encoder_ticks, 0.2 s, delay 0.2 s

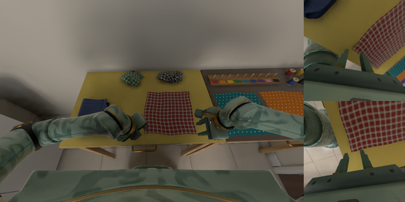R joints 44 65 -66 141 81 -92 9, 317 -213 818, 11 18 -98, 99 -1 11, 35. L joints 45 32 -74 137 72 -113 158, 312 50 820, 19 -27 -94, 51 -79 33, 35. Torso joints 285. Base. Head 0 58. Camera 156 0 1305, 53 0 -85, 0 -100 0
2549,2791,1301,3649,2964,998,2145,35,2565,2418,1207,3603,2870,758,3848,35,285,0,0,2048,2047,2707

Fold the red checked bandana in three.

2589,2769,1305,3624,3022,957,2151,35,2616,2404,1213,3573,2942,748,3773,35,285,0,0,2048,2047,2707
